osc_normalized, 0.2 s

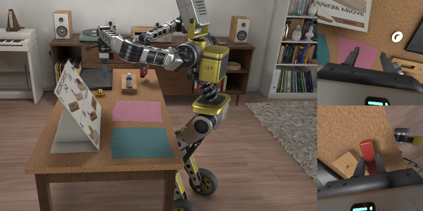R 428 -118 75, 0 0 -100, -97 -25 0, 27. L 400 340 187, 0 0 -100, 55 -83 0, 62. Base. Camera -498 1539 691, 40 -82 -42, -89 -46 5

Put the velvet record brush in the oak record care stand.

[0.064, 0.254, 0.059, 0.006, 0.001, 0.157, 0.69, 0.000, 0.000, 0.000, 0.000, 0.000, 0.000, -0.12, 0.000, 0.000, 0.000]
